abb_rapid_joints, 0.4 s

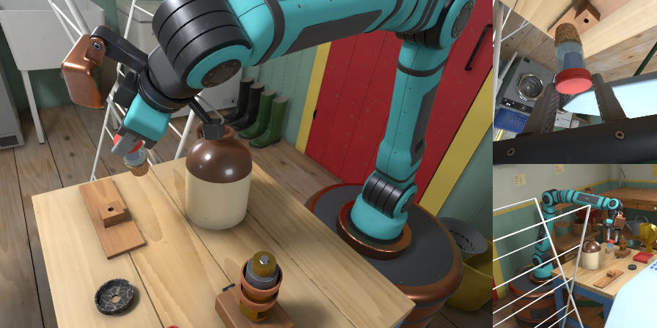R joints -7 16 80 -39 72 45, 879 -40 1007, 28 -57 -77, 55 75 -35, 41. Camera 975 408 1263, -49 -67 -56, -84 54 10
MoveAbsJ [-6.5,15.9,80.4,-38.7,72.4,44.9], vmax, fine, tool0;
g_MoveTo 41.0;

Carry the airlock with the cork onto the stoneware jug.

MoveAbsJ [-8.1,9.6,81.6,-38.7,78.1,42.5], vmax, fine, tool0;
g_MoveTo 31.2;
